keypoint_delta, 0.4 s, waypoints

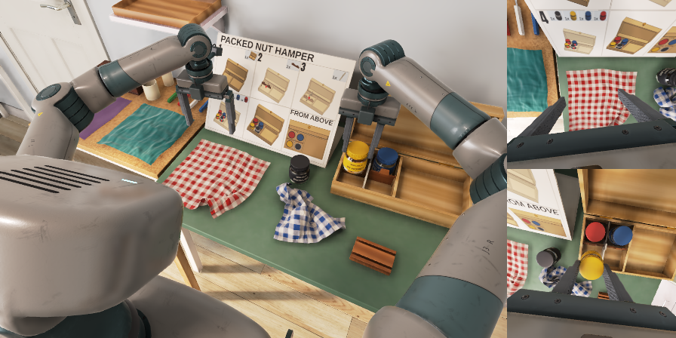R 244 634 619, 0 100 0, 92 0 -40, 55. L -163 642 753, 0 100 0, 94 0 -33, 128. Base. Camera 1569, -4 75 66, 100 5 0

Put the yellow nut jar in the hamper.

R500550501509500495491500501 L500500500500501501500500501 B500500500
